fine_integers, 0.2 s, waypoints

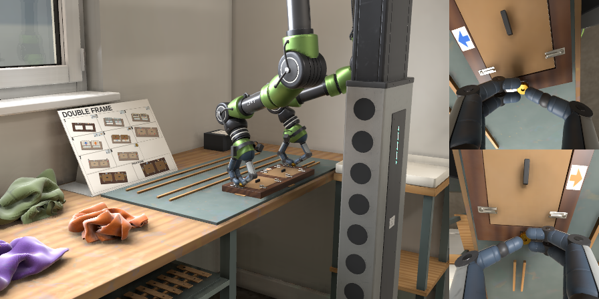R 249 -167 37, 1 0 -100, 99 17 1, 5, tips 0 -10 126, 12 11 130, -12 13 131. L 248 178 37, 1 0 -100, -94 35 -1, 5, tips 0 10 126, 12 -13 131, -12 -12 131. Base. Camera -673 1575 508, 57 -80 -21, -82 -58 0
24886,-16663,3697,20205,23934,96,515,0,-1040,12633,1152,1118,13023,-1151,1253,13091,24839,17826,3735,-17919,25732,-107,523,0,993,12642,1152,-1292,13107,-1151,-1187,13060,0,0,0

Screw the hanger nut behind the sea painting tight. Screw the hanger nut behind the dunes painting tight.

24982,-16580,3485,27230,15612,68,0,0,-141,12317,1152,114,12409,-1152,-47,12287,24912,17772,3513,-8177,30303,-1,0,0,-88,12005,1152,-75,12423,-1152,-133,12401,-13,12,0
